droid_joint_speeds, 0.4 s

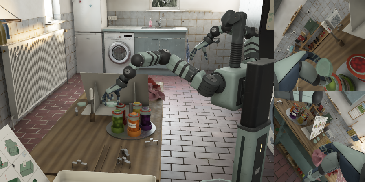R joints 155 40 81 118 58 -36 -39, 353 -58 333, 0 -1 -100, 63 78 -1, 81, tips 13 -10 103, 18 89 104, 3 90 105, -11 90 102. L joints 116 12 -97 91 -69 6 33, 384 626 175, 1 1 -100, -61 -79 -1, 53, tips 13 -7 105, 20 -72 105, 5 -72 105, -8 -36 47. Torso joints 636. Base. Camera -816 1450 720, 73 -61 -31, -64 -77 0

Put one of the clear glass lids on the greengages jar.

[0.00, 0.00, 0.00, 0.00, 0.00, 0.00, 0.00, 0.00, 0.000, 0.000, 0.000, 0.000, 0.000, 0.000, 0.000, 0.000, 0.000, 0.000, 0.000, 0.000, 0.06, -0.02, -0.03, 0.35, -0.04, 0.06, -0.33, 0.52, 0.000, 0.000, 0.000, 0.000, 0.000, 0.000, 0.000, 0.000, 0.000, 0.000, 0.000, 0.000, 0.000, 0.000, 0.000, 0.000]
